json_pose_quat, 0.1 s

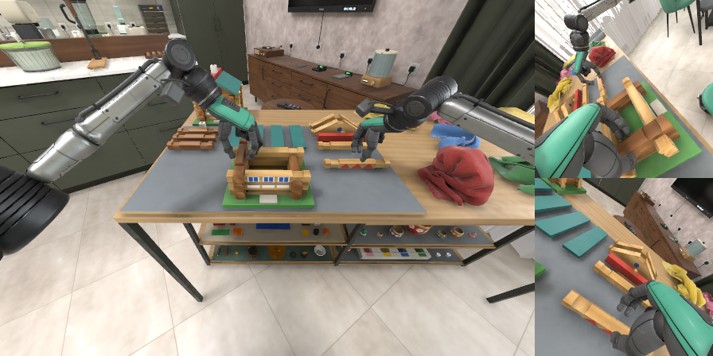R 642 -281 67, 0 1 -100, 100 -1 0, 31, tips 15 24 124, 24 70 126, 6 70 125, -10 40 66, -21 39 60. L 572 66 113, -1 3 -100, -1 100 3, 28, tips 15 -25 124, 24 -68 125, 6 -68 125, -10 -42 57, -22 -42 51. Base. Head 0 29. Camera 199 0 377, 73 0 -68, 0 -100 0
{"right": {"position": [0.642, -0.281, 0.067], "rotation": [0.002, -0.710, -0.704, -0.003], "gripper": 0.031, "thumb": [0.015, 0.024, 0.124], "index": [0.024, 0.070, 0.126], "middle": [0.006, 0.070, 0.125], "ring": [-0.010, 0.040, 0.066], "little": [-0.021, 0.039, 0.060]}, "left": {"position": [0.572, 0.066, 0.113], "rotation": [0.007, 0.005, -1.000, -0.014], "gripper": 0.028, "thumb": [0.015, -0.025, 0.124], "index": [0.024, -0.068, 0.125], "middle": [0.006, -0.068, 0.125], "ring": [-0.010, -0.042, 0.057], "little": [-0.022, -0.042, 0.051]}, "base": [0.000, 0.000, 0.000], "head": [-0.001, 0.500]}

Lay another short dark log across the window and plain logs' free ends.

{"right": {"ring": [-0.010, 0.041, 0.065]}, "left": {"position": [0.577, 0.071, 0.138], "rotation": [0.008, 0.053, -0.998, -0.014], "gripper": 0.032, "thumb": [0.015, -0.022, 0.124], "index": [0.024, -0.070, 0.125], "middle": [0.006, -0.070, 0.125], "ring": [-0.010, -0.041, 0.064], "little": [-0.021, -0.040, 0.057]}, "head": [-0.004, 0.501]}
